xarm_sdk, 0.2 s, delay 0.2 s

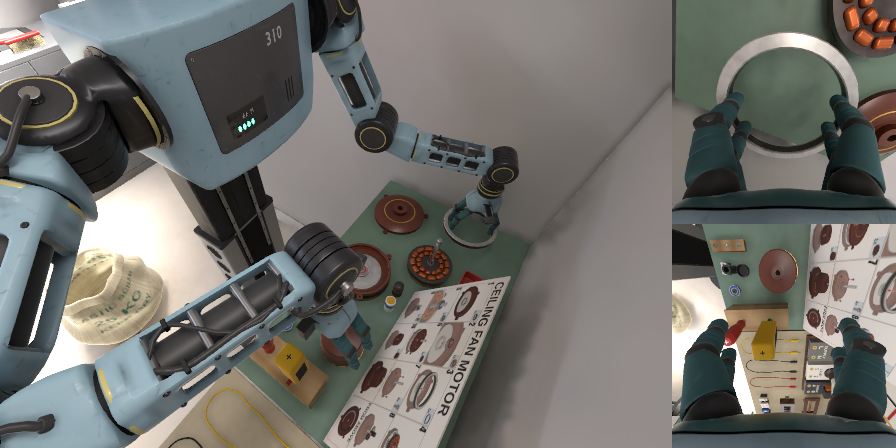R 342 -165 1071, -1 0 -100, 100 -5 -1, 112, tips 19 -66 131, 19 66 131, -19 66 131, -19 -66 131. L 471 366 872, 1 1 -100, -91 -42 -1, 91, tips 17 57 135, 19 -51 136, -19 -48 136, -19 54 135. Base. Camera 456 -296 1583, -35 50 -79, 83 56 -2
right.set_servo_cartesian([341.8, -165.0, 1071.2, -179.4, -0.1, 87.1])
right.set_gripper_position(850)
right.move_thumb(18.6, -66.0, 131.1)
right.move_index(18.6, 65.8, 131.2)
right.move_middle(-18.6, 65.8, 131.2)
right.move_ring(-18.6, -65.8, 131.2)
left.set_servo_cartesian([471.2, 366.0, 871.6, -179.2, 0.3, -65.3])
left.set_gripper_position(695)
left.move_thumb(17.2, 56.8, 134.6)
left.move_index(18.6, -50.7, 135.6)
left.move_middle(-18.6, -48.2, 136.1)
left.move_ring(-18.6, 54.0, 135.4)
base.move(0.0, 0.0, 0.0)

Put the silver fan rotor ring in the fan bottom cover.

right.set_servo_cartesian([342.0, -164.9, 1071.1, -179.4, -0.1, 87.1])
right.move_thumb(18.6, -65.8, 131.2)
right.move_index(18.6, 65.7, 131.2)
right.move_middle(-18.6, 65.7, 131.2)
right.move_ring(-18.6, -65.7, 131.2)
left.set_servo_cartesian([445.2, 330.8, 949.5, -179.6, 0.2, -77.5])
left.set_gripper_position(850)
left.move_thumb(19.6, 90.6, 115.8)
left.move_index(18.6, -97.9, 108.9)
left.move_middle(-18.6, -102.5, 103.5)
left.move_ring(-18.6, 96.8, 109.9)
base.move(-0.2, -0.2, 0.0)
